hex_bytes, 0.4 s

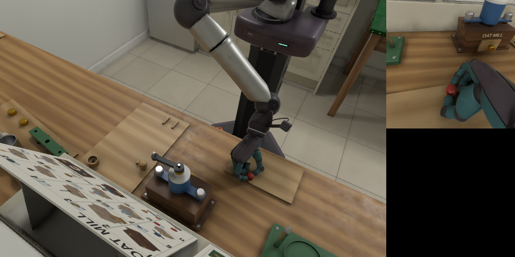R 201 721 446, 25 86 -44, -87 0 -49, 13, tips 17 26 107, 18 66 107, 6 43 74, -10 40 66, -22 39 60. Base. Camera 730, 2 74 67, 100 -3 0

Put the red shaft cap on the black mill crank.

800800800800800800F157FD83E8028057B8802800800800800800800800800800800800800
